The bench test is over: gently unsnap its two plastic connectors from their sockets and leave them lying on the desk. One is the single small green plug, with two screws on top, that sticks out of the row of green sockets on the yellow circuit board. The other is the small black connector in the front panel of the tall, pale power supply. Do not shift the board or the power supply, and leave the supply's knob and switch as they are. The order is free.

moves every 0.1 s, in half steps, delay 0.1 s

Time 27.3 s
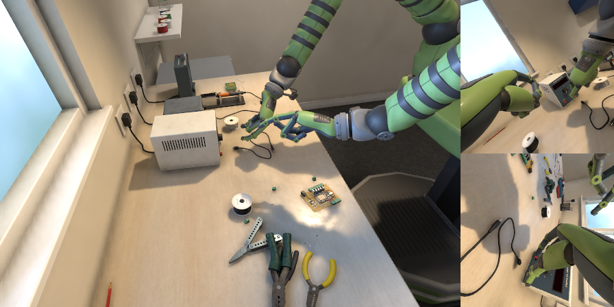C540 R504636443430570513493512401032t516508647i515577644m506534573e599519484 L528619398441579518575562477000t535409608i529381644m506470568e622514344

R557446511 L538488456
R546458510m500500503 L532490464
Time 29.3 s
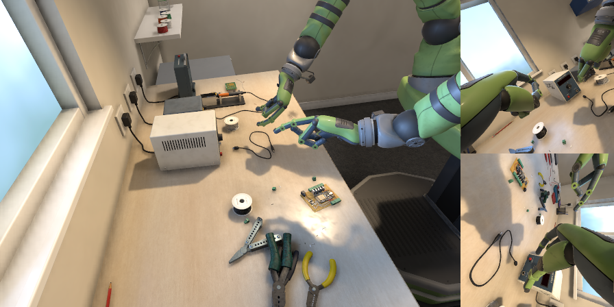C540 R515625446430570513493512401039t516502645i515580644m506533580e610508488 L536617388441579518575562477000t535409608i529381644m506470568e629510338

hold
hold
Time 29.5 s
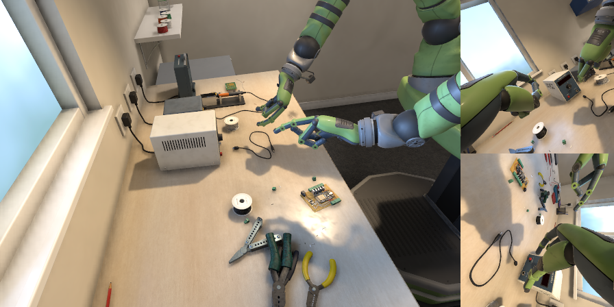C540 R515625446430570513493512401039t516502645i515580644m506533580e610508488 L536617388441579518575562477000t535409608i529381644m506470568e629510338

hold
hold
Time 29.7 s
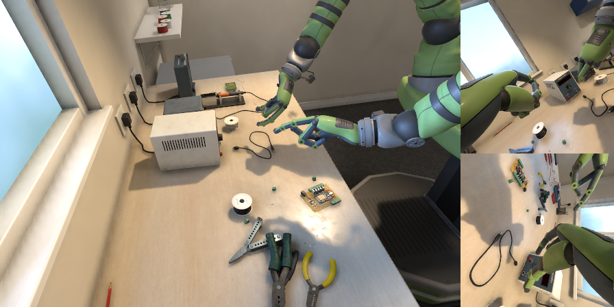C540 R515625446430570513493512401039t516502645i515580644m506533580e610508488 L536617388441579518575562477000t535409608i529381644m506470568e629510338

done
